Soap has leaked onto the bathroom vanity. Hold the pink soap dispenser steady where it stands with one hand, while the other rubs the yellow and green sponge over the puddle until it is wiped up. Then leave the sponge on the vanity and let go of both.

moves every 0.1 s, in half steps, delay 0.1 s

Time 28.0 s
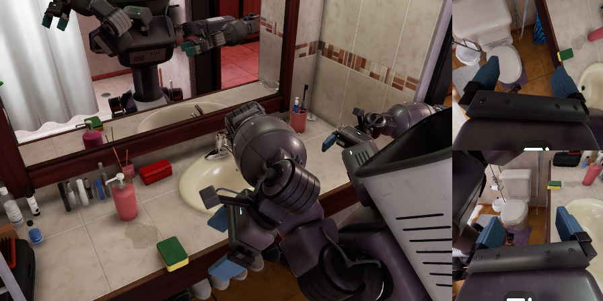C535 R580665475427518434432490573094e699658515 L492628356435576498494498600094e510616440

hold
E493500
E474501
E445501
E414502
E385503
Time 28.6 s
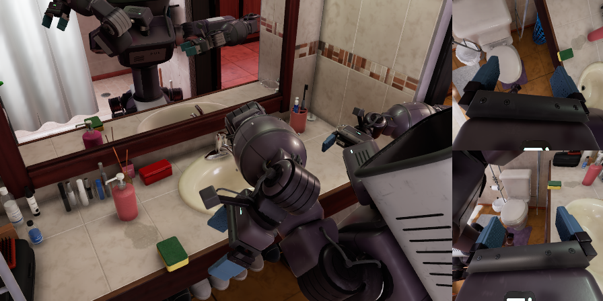C535 R580665475427518434432490573094e699658515 L492628356435576498494498600094e510616440

E361504
E345504
E336504
E337504
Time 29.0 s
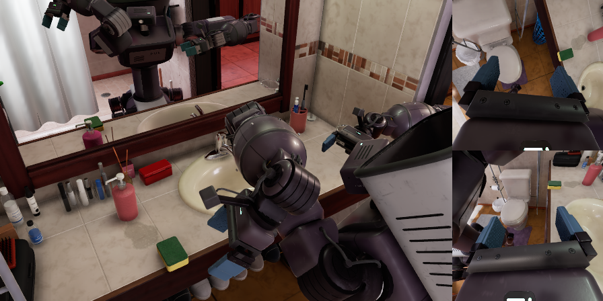C535 R580665475427518434432490573094e699658515 L492628356435576498494498600094e510616440

E346504
E363504
E388503
E418502
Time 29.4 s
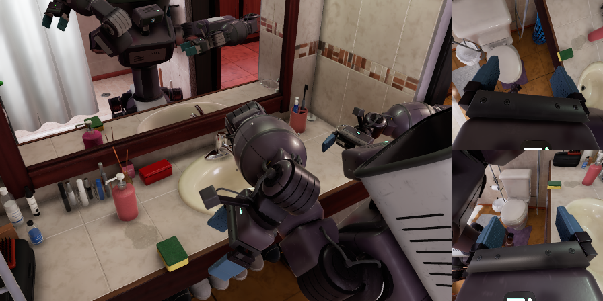C535 R580665475427518434432490573094e699658515 L492628356435576498494498600094e510616440

E452501
hold
hold
hold
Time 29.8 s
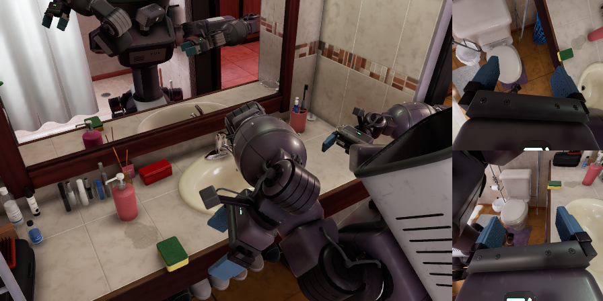C535 R580665475427518434432490573094e699658515 L492628356435576498494498600094e510616440

hold
hold
hold
hold
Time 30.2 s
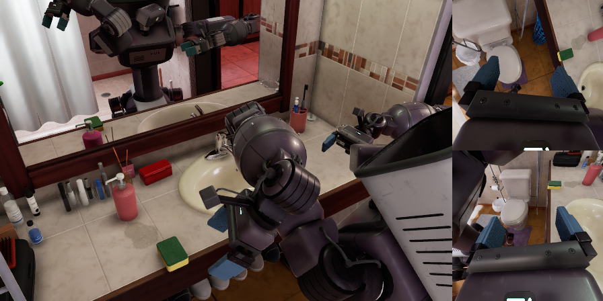C535 R580665475427518434432490573094e699658515 L492628356435576498494498600094e510616440

R500496500e500490498 L500496500
R502492498e502488498 L502492498
R502486498e502488498 L504488496
R502482498502500502500e502490498 L504484498502500502500e510488496
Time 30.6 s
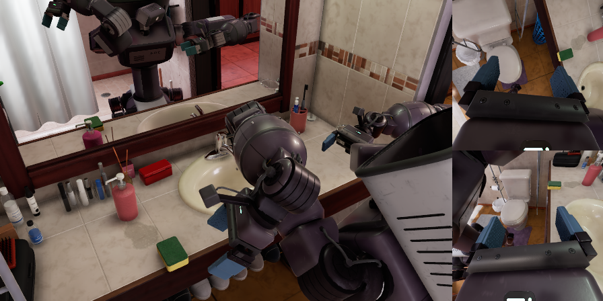C535 R580664475427518434432490573094e700656515 L492627355435576498494498600094e510615439

R500478500e502484498 L500478500e512486496
R502474500e502476496 L502474498e516486495
R502472498e502470494 L502472498e506492494
R502468498e502460494 L502470498e502494492
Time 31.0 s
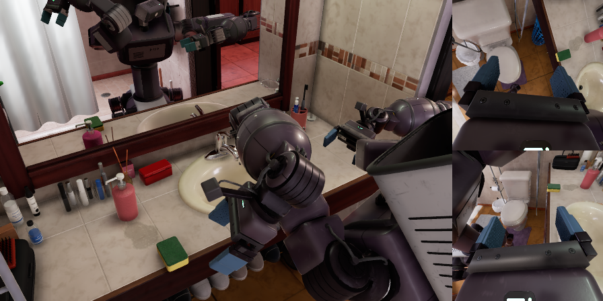C535 R580659474427518434432489573094e700653514 L493622355434575499494497600094e513612438

R498470500e500460494 L498472500e498500490
R498466502e500456494 L498468500e500496488
R502464498e502458492 L502466498e501498486
R502466500e502466494 L500466498e501502486
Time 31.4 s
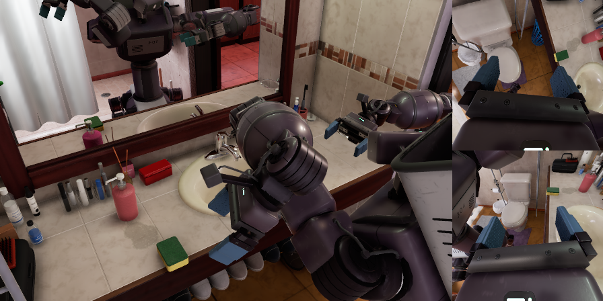C535 R580652474427518434432489573094e700645513 L493616355434575498494497600094e513611436

R498470504e500478494 L498470502e508500488
R500472502e500490496 L498472502e518496493
R500474502e498500498 L500472502e522494495
R498476502e498504498 L500474502e520494493
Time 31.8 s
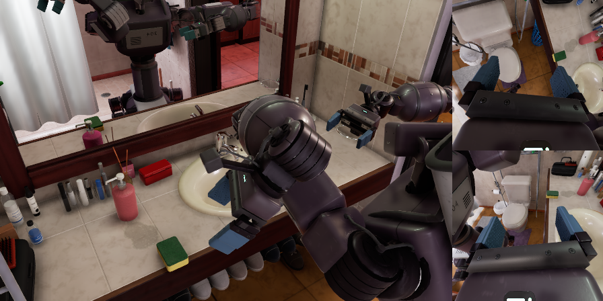C535 R580645474427518434432489573094e700640512 L493609355434575499494497600094e515610434

R498480500e496508498 L498478502e518496495
R498486502e496512498 L496484502500500498500e516498497
R498490502498500498500e496514498 L496488504e512498498
R498492500e496516498 L498492502498500500500e508500500
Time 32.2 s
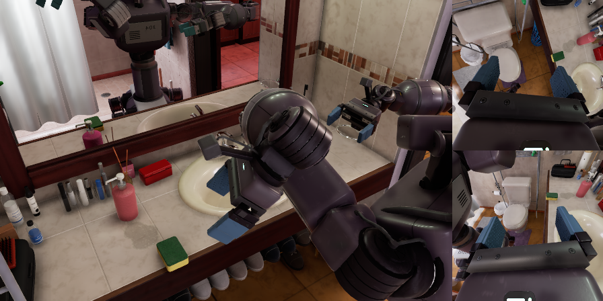C535 R580641475427518434432489573094e700641511 L492604355435576498494497600094e519610433

Re496518500 Le504504500
R498500502
L500498500
hold
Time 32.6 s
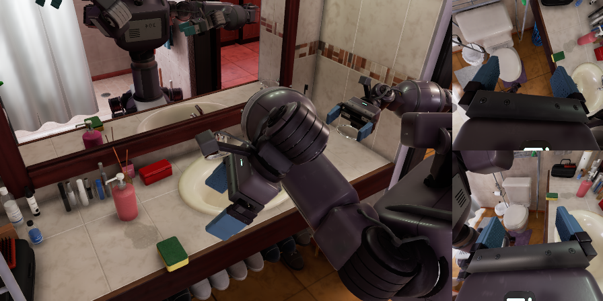C535 R579640475427518434432490573094e699645511 L492603356435576498494498600094e520610433

hold
hold
E509501
E531502
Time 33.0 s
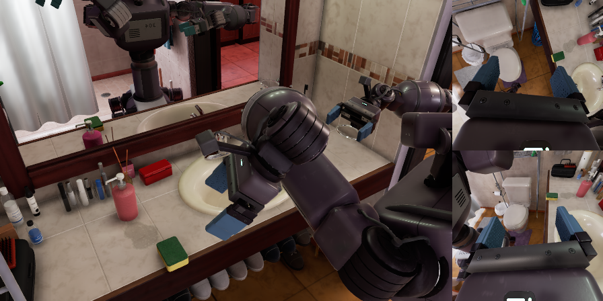C535 R579640475427518434432490573094e699645511 L492603356435576498494498600094e520610433

E561503
E594504
E622505
E643506
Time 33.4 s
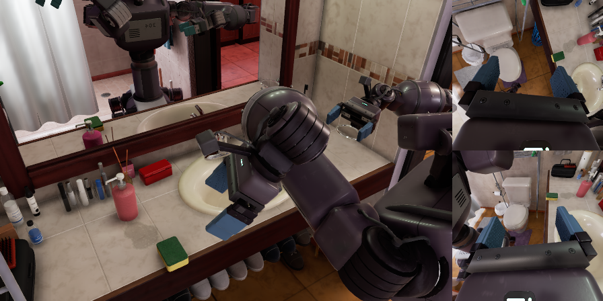C535 R579640475427518434432490573094e699645511 L492603356435576498494498600094e520610433

E655507
E657507
E648507
E629506
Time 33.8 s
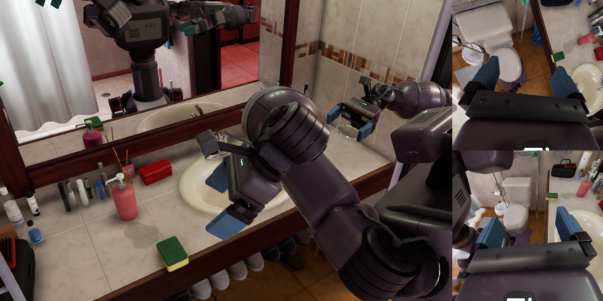C535 R579640475427518434432490573094e699645511 L492603356435576498494498600094e520610433

E602505
E569503
hold
hold
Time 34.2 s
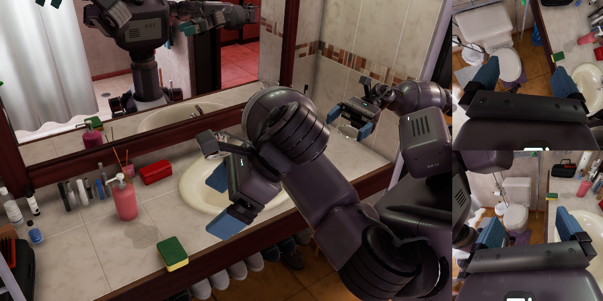C535 R579640475427518434432490573094e699645511 L492603355435576498494498600094e520610433

hold
hold
hold
hold
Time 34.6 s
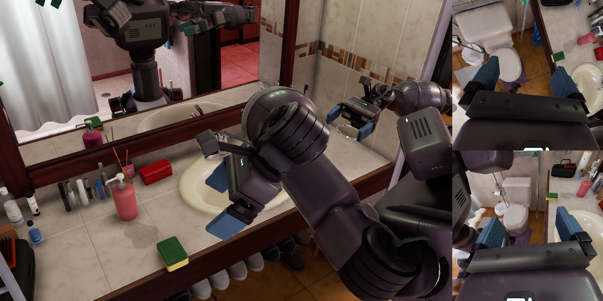C535 R579640475427518434432490573094e699645511 L492603355435576498494498600094e520610433

hold
R498504499498500500500 L500500500491498498500
R495508495495502503500 L500500498481494498500
R490514494491502506500 L497500497469490497500e506550515
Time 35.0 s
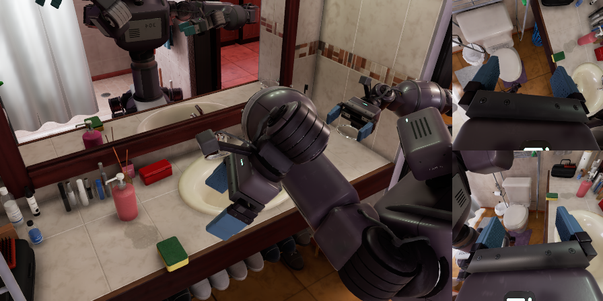C535 R579640474427518434432490573094e698645511 L492603355435576496494500600094e520611433

R488516493492504508500 L496498493458488497500e515560521
R483520490490504509500 L496496493448484496500e519580520
R479524489486504511500 L498494492439482494500e507602513
R474530487485506514500 L494494493434480491500
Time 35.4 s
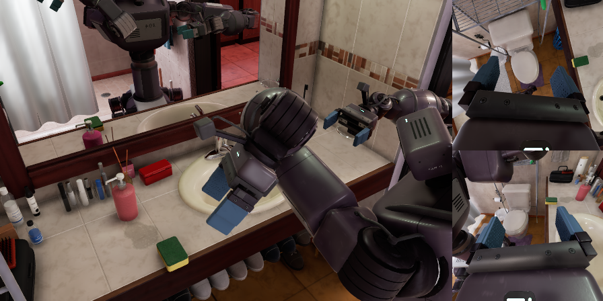C535 R577644473425509435434492575094e697653511 L492602354438572468485529594094e522624436

R470532484482508512500 L491494498434480491500
R463532482480510513500 L494490499436478490500
R459534481480512513500 L494488501436478488500
R452538480480512513500 L491488506436478488500
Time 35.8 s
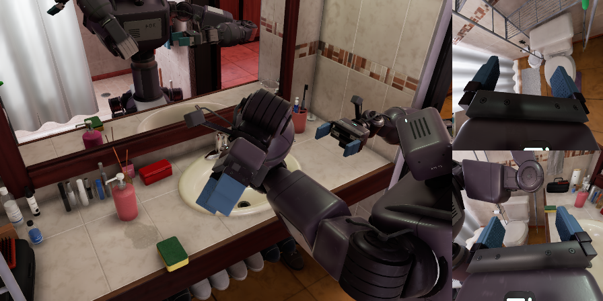C535 R570650469421494439439496579094e691669510 L490600354451550429476570567094e520649435

R448538479482512510500 L488488511436478488500
R444536478483512508500 L489488515437476486500
R444536478486512503500 L489486521437474486500
R441536477488510501500 L486488528438474488500
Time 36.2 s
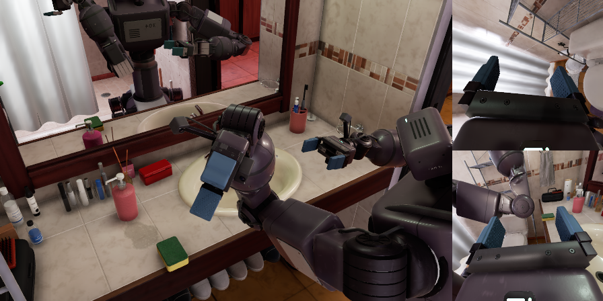C535 R559658465417479448447502584094e680686506 L488598356468514406476595523094e517673426

R441534477489510498500 L483490535438474488500e480592423
R439534477493508497500 L480490539440472487500e478584415
R441532475495506495500 L478492546440472487500e479574410
R441532475497506495500 L477496553438472490500
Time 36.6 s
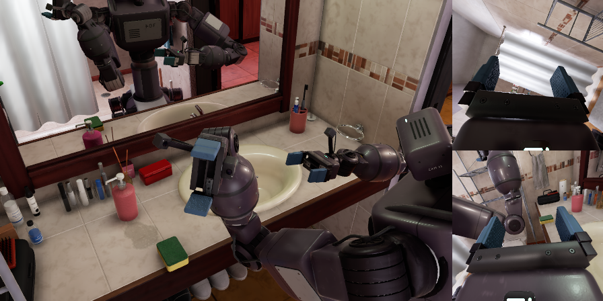C535 R546665460414476456453509588094e668694505 L485595364487472405486595474094e513693410

R441532475498506492500 L475502559438470490500
R438532473502504491500 L470506566439468494500
R438530473502504489500 L469510571439468496500
R438532473504504489500 L466516576439468496500
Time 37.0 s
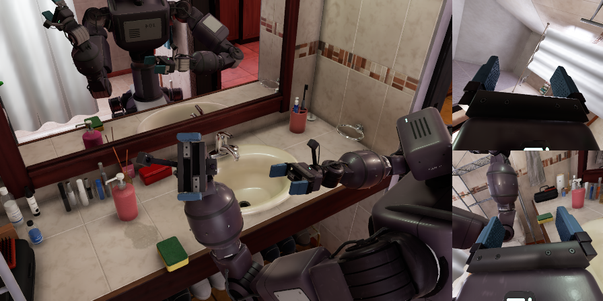C535 R533672454411480459456512589094e653694507 L479596377503433426503574433094e509705390

R438530473505504486500 L463522580440466500500e466516399
R438530473505504486500 L460530585441466502500e462506398
R438530473507504486500 L459538588442466505500
R439532477507504484500 L458546592440466508500
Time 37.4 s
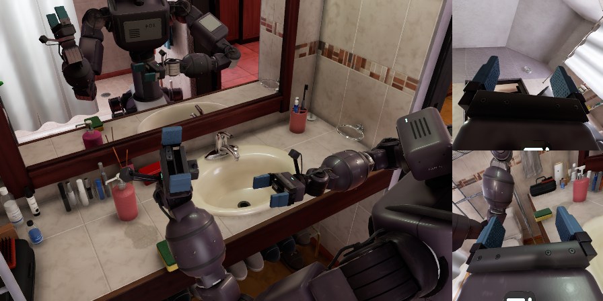C535 R520679448408489461460513591094e637687510 L471601394516408464523539411094e503709369

R438530480506506482500 L454552593441466512500
R435532478508508482500 L450560592442466514500
R435530478508510480500 L448566592442466518500
R438532480508512480500 L445574589443466521500e454448443
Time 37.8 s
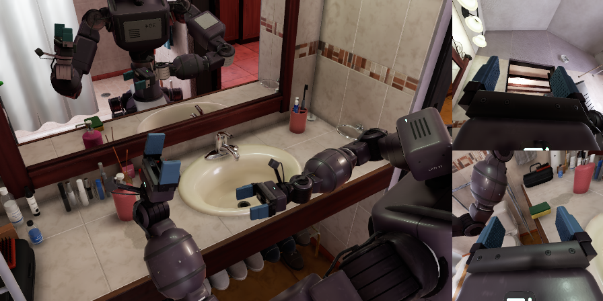C535 R507686443406502465466513593094e619677511 L461612414526404511545502411094e495705352

R438532480510512479500 L441580584444468523500e454442451
R439536477507514478500 L438586576444468525500e456440463
R441536477507516478500 L435590573445470527500e460438477
R445538476507518478500 L433594565445472529500e460438487
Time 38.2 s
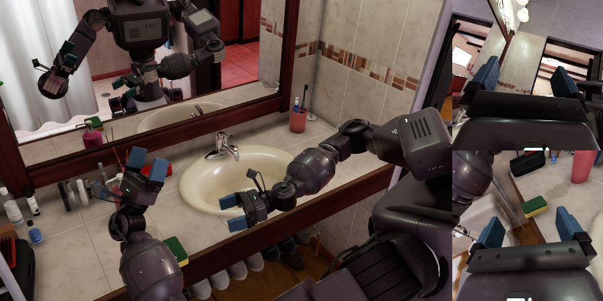C535 R493693439405518474476512596094e601666506 L449630432532423555567477429094e486694342

R445536476508518480500 L431596557448474531500e462438497
R449538475508518480500 L429600549448476533500
R455534476508518484500 L428602542447478535500
R462528476507516486500 L428604533445478536500
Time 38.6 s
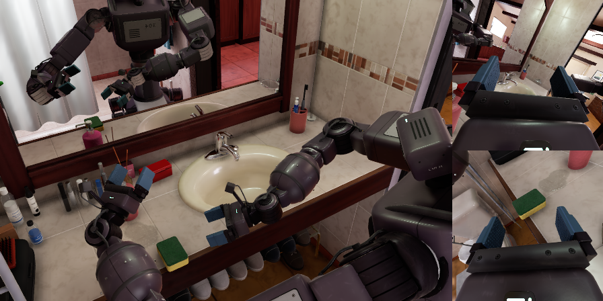C535 R481701434407534488491509599094e585660496 L434652444532458585584471455094e478682341

R466526477507514486500 L426606527445480536500
R469522481506512488500 L429606521445484537500
R473520482504512491500 L433604514445486537500
R478516485504510493500 L444592507450490534500
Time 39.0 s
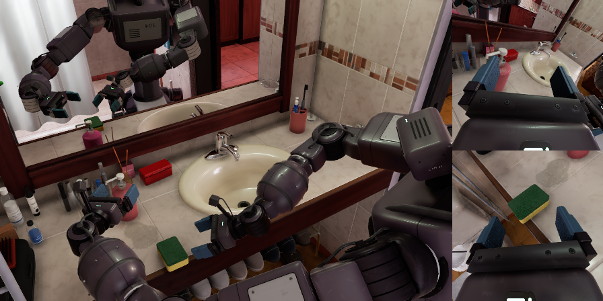C535 R473707429410543500502504600094e575658485 L418675449524503597596482477094e473671348

R482510486505508495500 L456574504459494528500
R487508489503506497500 L470552503470496521500
R490506492501504498500 L482532500479498515500
L492514500489498507500
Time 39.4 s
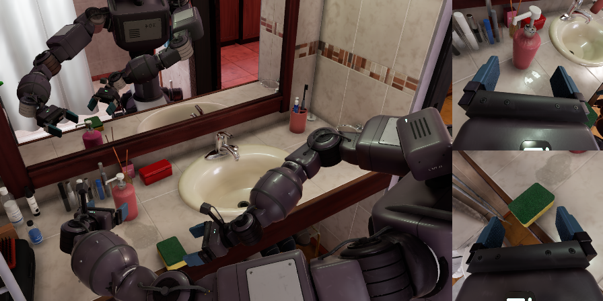C535 R469710426412546507508501600094e570658478 L408691450514536592599497486094e472665356

L496504501
hold
L500500500
L502498500
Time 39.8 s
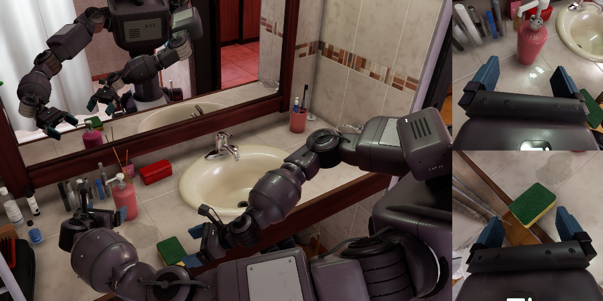C535 R469710426412547508509500600094e570658477 L407693450512540591599500487094e471665358

R500496500 L500496500
Re496506507 L500496500e493502489
Re493512514 L500496500e487508480
R500500500e488516519 L500500500e484514475
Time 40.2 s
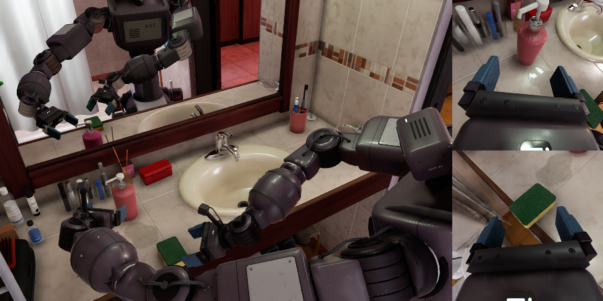C535 R469709425412547508509500600094e569658477 L407692450512540591599500487094e471664357

Re485514522 L499494502e481514474
Re483518524 L500490500500500502500e479516472
R500496500e482524527 Le479518470
Re478528530 Le477520472
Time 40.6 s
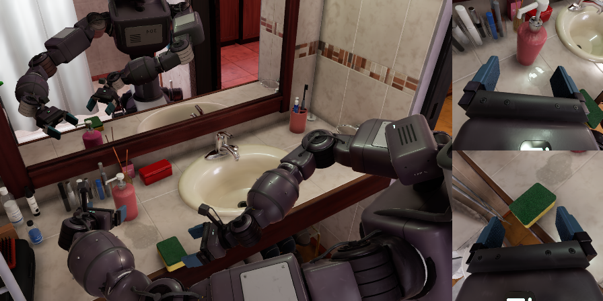C535 R469710425412547508509501600094e567662482 L407692450512541591599500487094e467668351

Re476532530 Le476520475
Re476534530 Le478518476
Re475534526 Le479518478
Re475534524 Le481518482
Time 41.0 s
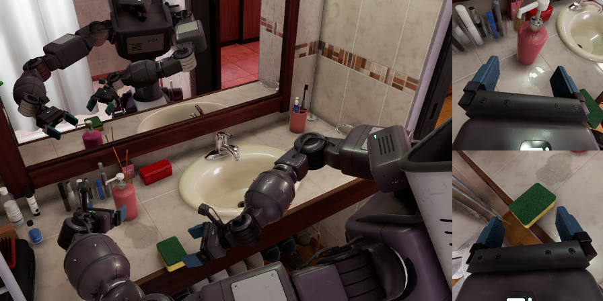C535 R469710426412547508509500600094e562669488 L407693450512541591599500487094e462672346

Re476536522 L500498502e482518486
R500500500e476536520 Le485516487
R500500500e478536520 Le485516489
Re477536518 L500500500e488516491
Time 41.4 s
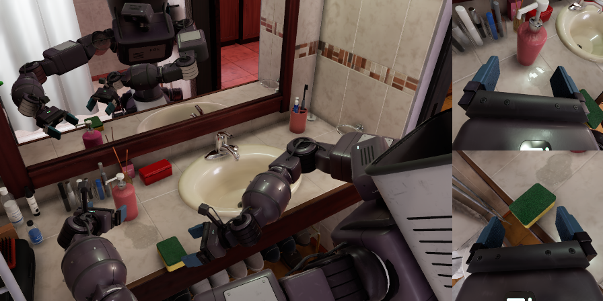C535 R469710426412547508509500600094e557677494 L407692450512540591599500487094e458676342

R500500500e479536515 Le488516493
Re480532513 L500502500e490514494
R500500500e483526508 L500500500500500500500e493512496
Re489520505 Le495510497
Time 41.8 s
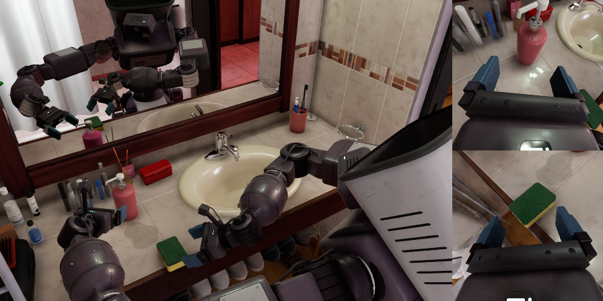C535 R469710426412547508509500600094e553684497 L407693450512540591599500487094e456679341

R500502500e491516504 L500502500e496508499
Re494512501 Le496506501
hold
hold
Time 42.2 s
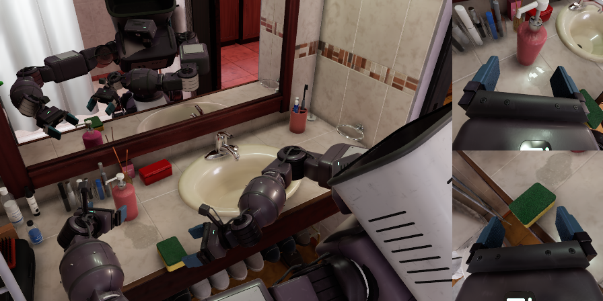C535 R469710426412547508509500600094e551688498 L407693450512540591599500487094e455681340

hold
hold
hold
hold
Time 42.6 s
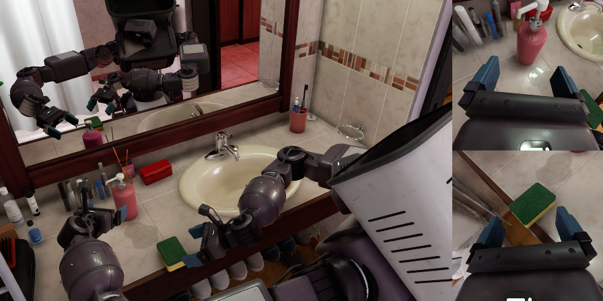C535 R469710426412547508509500600094e551688498 L407693450512540591599500487094e455681340

hold
R500502498e494470501
Re490440500
Re491428498
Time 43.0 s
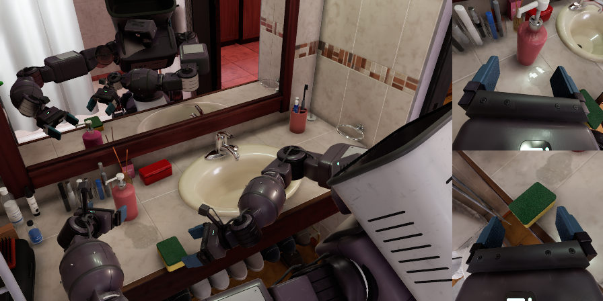C535 R469710425412547508509500600094e550686498 L407693450512540591599500487094e455681340

Re494428493
Re495428489
R500500500e494430483
R500500500e495430481
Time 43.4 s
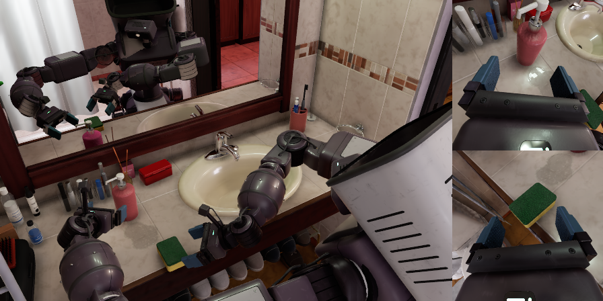C535 R469710425412547508509500600094e549670497 L407693450512540591599500487094e455681340

R500500498e496430476
Re498436476
R497504497500504500500 L499500506500504500500
R490510494500510498500e487512478 L500504516500508500500
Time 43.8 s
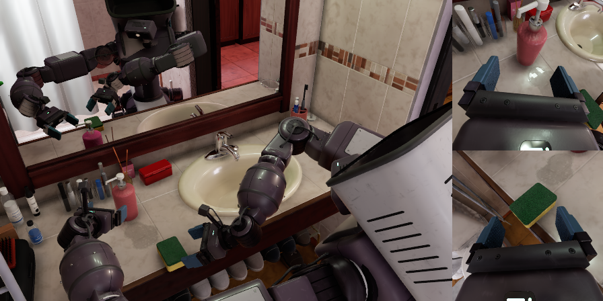C535 R469710425412547508509500600094e548656492 L407693450512540591599500487094e455681340

R482518492500518498500 L500506527500514500500
R475520491500520500500 L499504533500518500500
R470518497500516500500 L499502541500522500500
R466516506500510500500 L501506547500522500500
